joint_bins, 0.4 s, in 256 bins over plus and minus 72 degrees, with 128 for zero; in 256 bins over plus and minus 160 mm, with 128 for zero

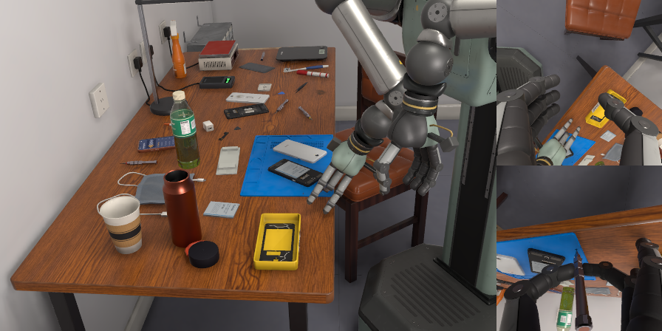R joints 112 -21 -126 101 -77 8 156, 445 -17 45, 31 -45 -84, 69 71 -13, 5, tips 0 -13 129, 23 81 144, 0 10 131, -23 81 144. L joints 139 55 -126 125 -76 15 -26, 472 292 216, 18 0 -98, 98 -2 18, 52, tips 0 36 145, 23 -34 146, 0 -34 146, -23 -34 146. Torso joints 629. Base. Camera 1056 971 770, -33 -80 -49, -90 42 -8

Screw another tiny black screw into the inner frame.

128 128 128 128 128 128 129 0 128 128 128 128 128 128 128 128 128 128 128 128 128 128 128 128 128 128 128 106 128 128 128 128 128 128 128 128 128 128 128 128 128 128 128 128
